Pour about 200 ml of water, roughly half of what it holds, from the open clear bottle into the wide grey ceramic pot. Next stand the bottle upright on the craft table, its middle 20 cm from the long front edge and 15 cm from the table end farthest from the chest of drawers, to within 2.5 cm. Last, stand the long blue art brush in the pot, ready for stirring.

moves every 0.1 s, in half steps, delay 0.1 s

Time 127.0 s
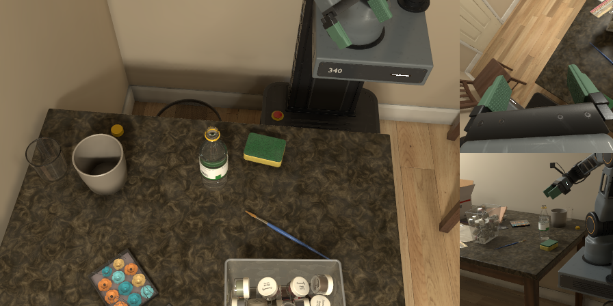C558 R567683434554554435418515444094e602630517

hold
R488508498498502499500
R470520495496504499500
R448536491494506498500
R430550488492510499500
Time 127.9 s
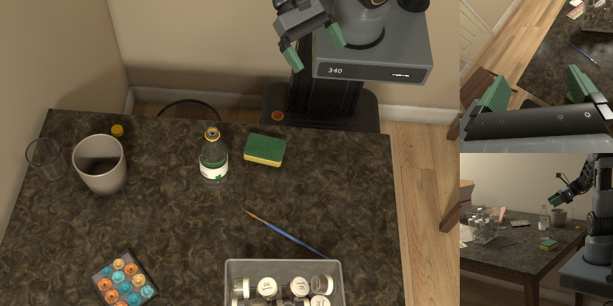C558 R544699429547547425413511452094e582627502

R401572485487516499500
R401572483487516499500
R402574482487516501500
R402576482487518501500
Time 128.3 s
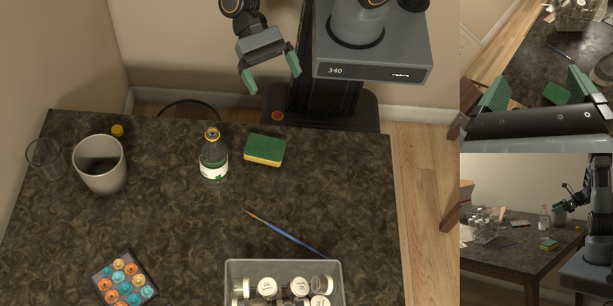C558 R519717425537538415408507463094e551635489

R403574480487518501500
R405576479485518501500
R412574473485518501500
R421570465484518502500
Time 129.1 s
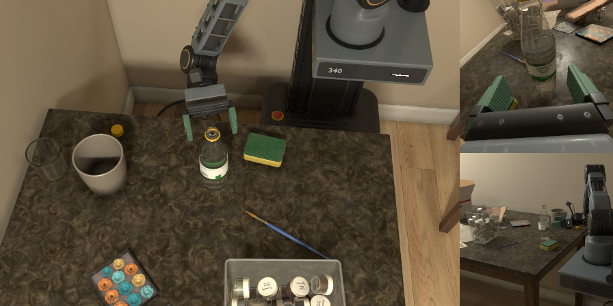C558 R488744411517517403402501483094e521665477

R496510471
R499504487497502501500
hold
hold
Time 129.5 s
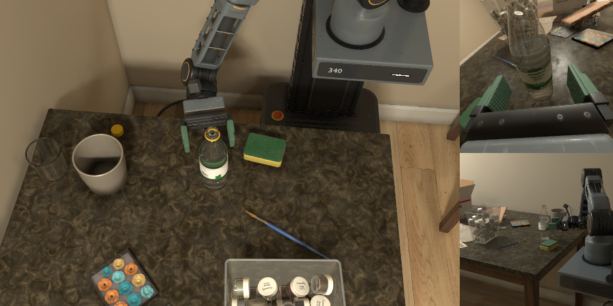C558 R487746407515514402401500485094e521668475

R501500498
R506502483
R509506465
R511508455
R509508454500500500490
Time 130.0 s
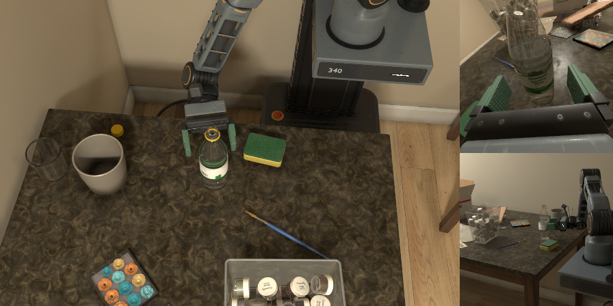C558 R489747402515514402401500485094e522670471

R507506460
R506506468
R503502482
hold
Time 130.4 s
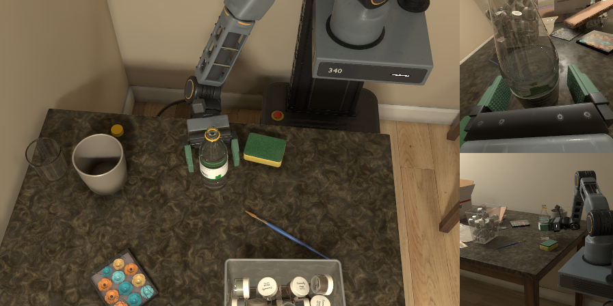C558 R490748394515514402401500485094e523671467

hold
R500500500500500500473
hold
hold
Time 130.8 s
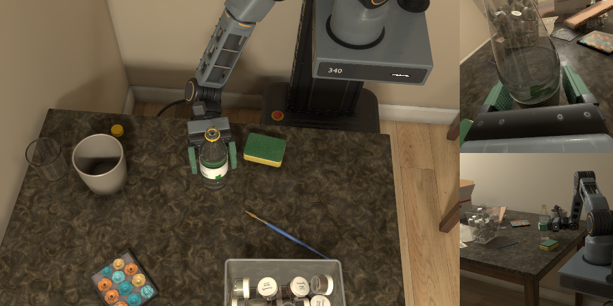C558 R490748394515514402401500485075e523672467

hold
hold
hold
R500498500500500500495
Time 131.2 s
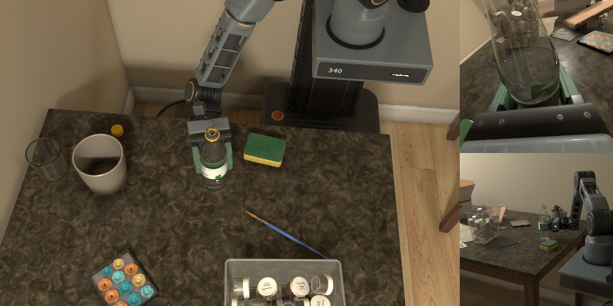C558 R490748394515514402401500485061e523672467

R500492500
R499482502
R499472502
R500470500
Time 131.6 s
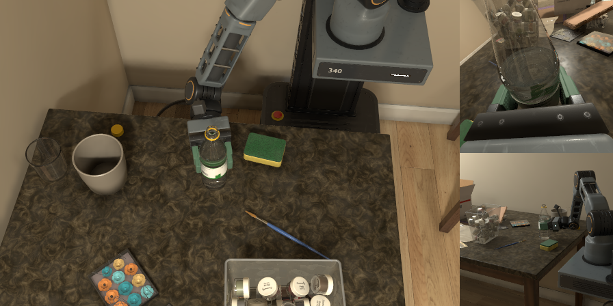C558 R490746394515514402401500485061e523670467

R500472500
R500478500
R500488500
hold
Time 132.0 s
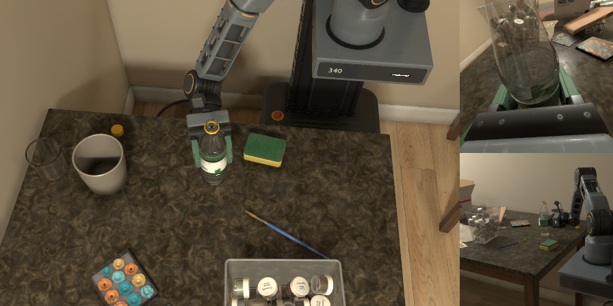C558 R490741394515514402401500485061e525666469

hold
R493496497501502492500
R482492495502506484500
R474492494502510477500
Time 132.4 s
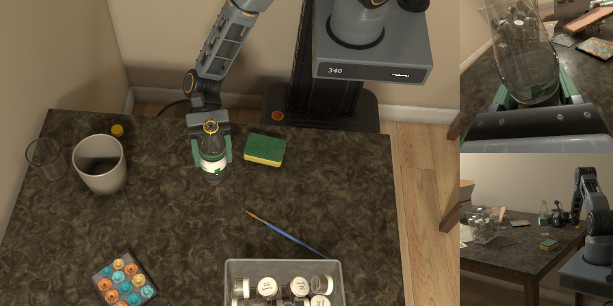C558 R489740393515514402401503485061e525666468

R470492495502512473500
R468492494503512469500
R465494495501512468500
R464496495501512468500
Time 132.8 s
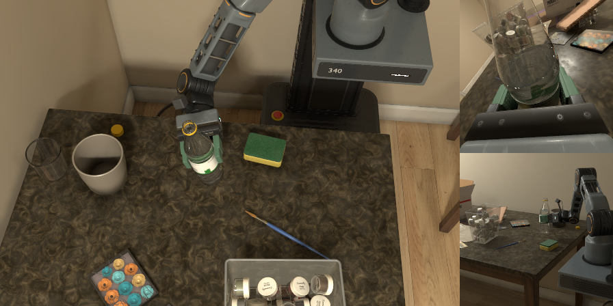C558 R482739392509513401404526495061e524668469

R462498494501512468500
R464498493500514468500
R464500493498514467500
R462500494497512469500
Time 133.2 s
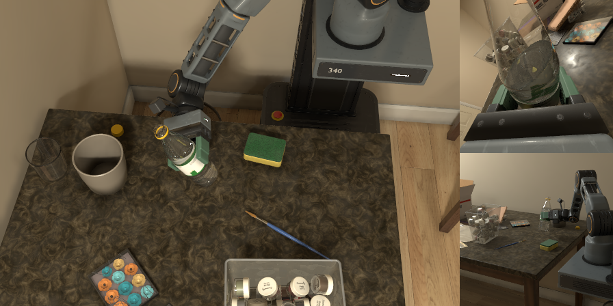C558 R474739390503512401413549504061e522672468

R462500494497512469500
R464500495497514469500
R464500495497514469500
R464500495495512468500
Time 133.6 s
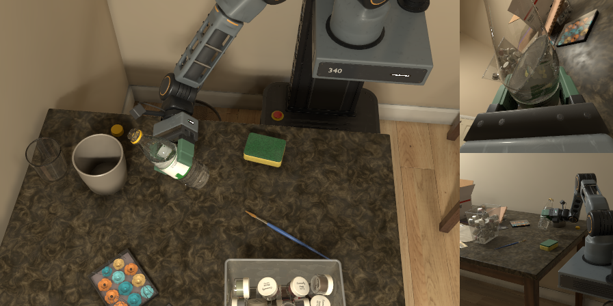C558 R466739389496510401428569510061e520676468

R464500495494512470500
R465500495494512470500
R468500494494512472500
R472500496494510476500
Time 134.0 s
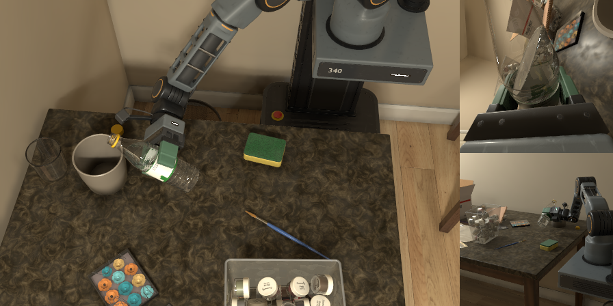C558 R458739387490508401445583512061e518680468

R478498496496506483500
R487498499497504490500
hold
hold
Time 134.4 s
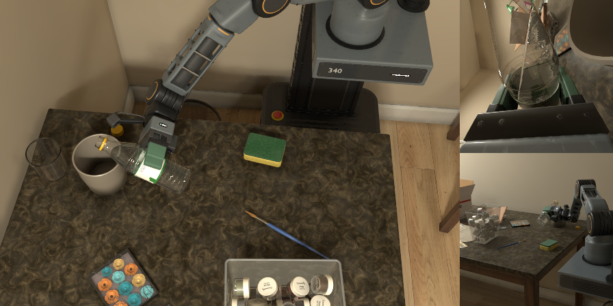C558 R453739387486506401458590512061e517683467

hold
hold
R507490498496500483500
R514484497491500469500
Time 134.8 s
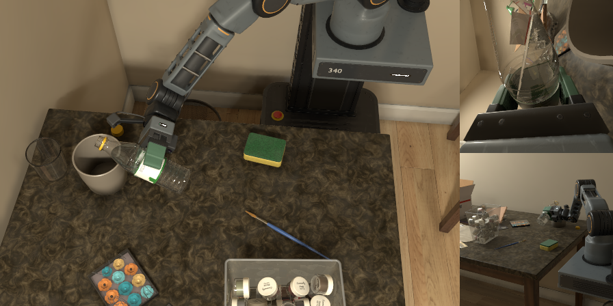C558 R454739387486506401459591512061e518682467

R514480497490500466500
R510478497491500467500
R505480498493500474500
R504484500494500483500
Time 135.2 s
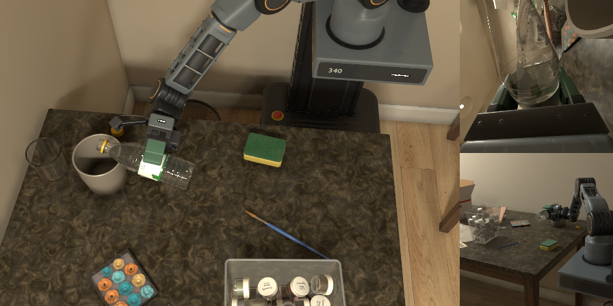C558 R456736386487503401481598506061e519680467

R503490499495500490500
hold
R500498500499500497500
R499498502
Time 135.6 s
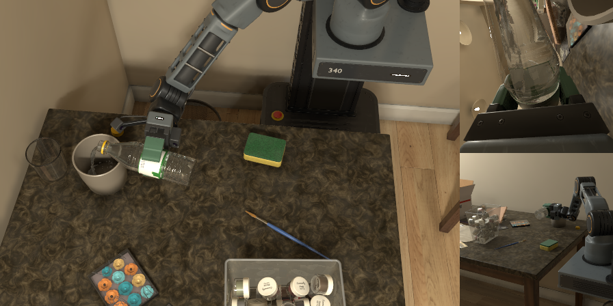C558 R457734386487501401490599502061e519679467

R499496502499500497500
R500496500500500496500
R500496500
R502496501
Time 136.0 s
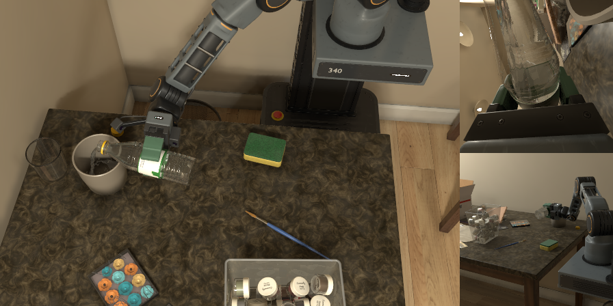C558 R456733386487501401493600502061e519679467

R502496501499500497500
hold
R500496500499500497500
R500496500
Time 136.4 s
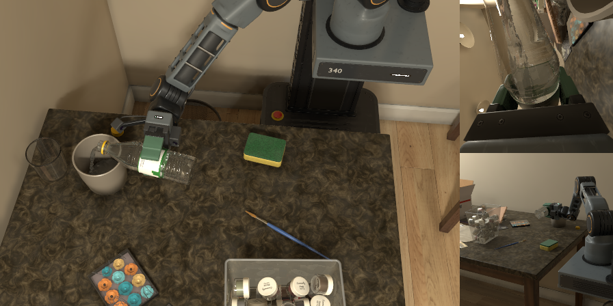C558 R457733386487501401494600502061e519679467

R500496500499500497500
R500496500
R500496500499500497500
hold
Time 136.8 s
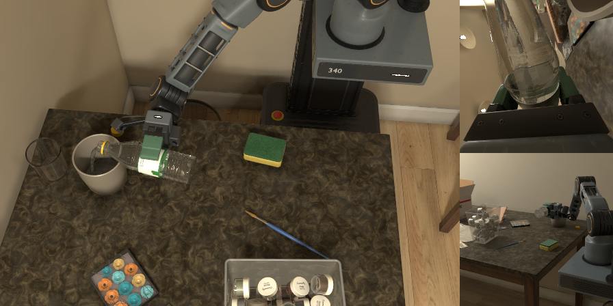C558 R457732386487500401496600501061e519679467

R502496501499500497500
hold
R500496500499500497500
hold
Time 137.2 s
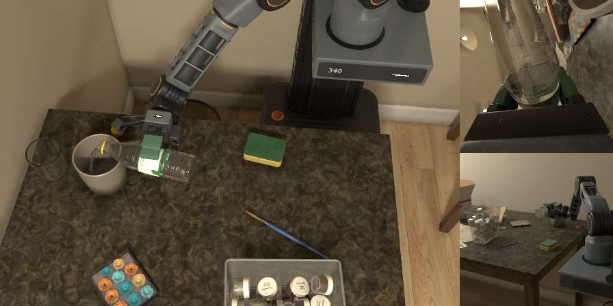C558 R457732386487500401497600500061e519678467

R500498500499500497500
R500496500
R500496500499500497500
hold
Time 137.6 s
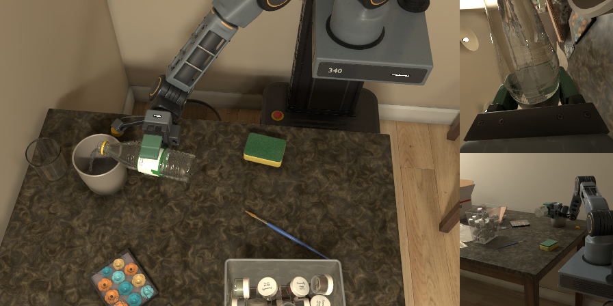C558 R457732386487500401499600500061e519678467

R502496501501500498500
R502496501500500496500
R500496500
R500496500
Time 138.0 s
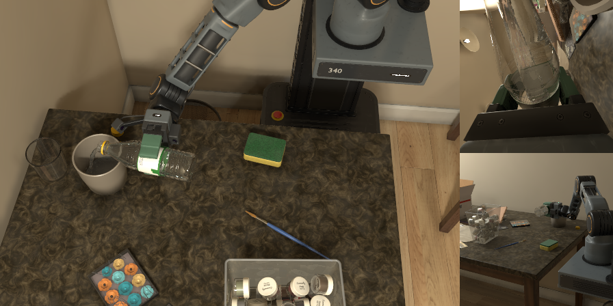C558 R457731386487500401502600499061e519678467

R500496500501500498500
R500496500499500497500
R500496500499500497500
hold
